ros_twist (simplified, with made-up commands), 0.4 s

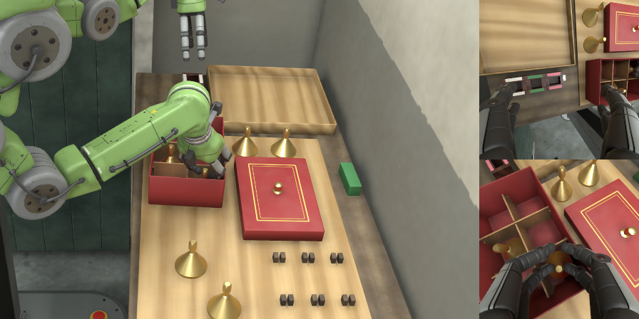R 397 48 865, 24 42 -88, 87 -50 0, 8, tips 19 -13 146, 18 11 146, -18 15 146, -18 -16 147. L 378 396 959, 14 -28 -95, -12 -96 27, 126, tips 18 74 147, 18 -74 147, -18 -74 147, -18 74 147. Base. Camera 262 -1077 1762, 14 78 -61, 99 -9 11

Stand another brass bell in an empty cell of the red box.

right_twist: {linear: {x: -0.001, y: 0.001, z: 0.012}, angular: {x: 0.00, y: 0.00, z: 0.00}}
right_gripper: {position: 0.019}
right_thumb: {thumb_x: 0.000, thumb_y: -0.003, thumb_z: 0.001}
right_index: {index_x: 0.000, index_y: 0.003, index_z: 0.000}
right_middle: {middle_x: 0.000, middle_y: 0.003, middle_z: 0.000}
right_ring: {ring_x: 0.000, ring_y: 0.000, ring_z: 0.000}
left_twist: {linear: {x: 0.000, y: 0.000, z: 0.000}, angular: {x: 0.00, y: 0.00, z: 0.00}}
left_gripper: {position: 0.126}
left_thumb: {thumb_x: 0.000, thumb_y: 0.000, thumb_z: 0.000}
left_index: {index_x: 0.000, index_y: 0.000, index_z: 0.000}
left_middle: {middle_x: 0.000, middle_y: 0.000, middle_z: 0.000}
left_ring: {ring_x: 0.000, ring_y: 0.000, ring_z: 0.000}
cmd_vel: {linear: {x: 0.000, y: 0.000}, angular: {z: 0.000}}
